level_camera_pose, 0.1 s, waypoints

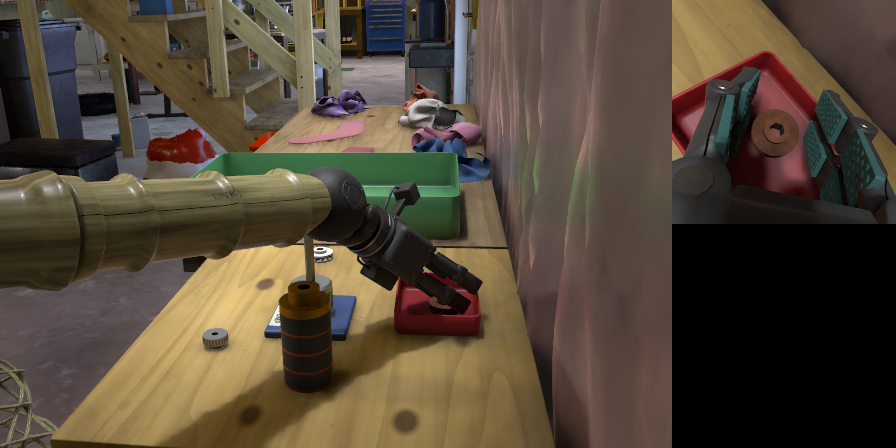R 137 378 835, 67 63 39, 51 0 -86, 50. Base. Camera 418, -1 33 95, 100 4 0
R534594459567563539551500414050 B500500500

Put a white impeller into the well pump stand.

R533587461567563539550500414070 B501500500
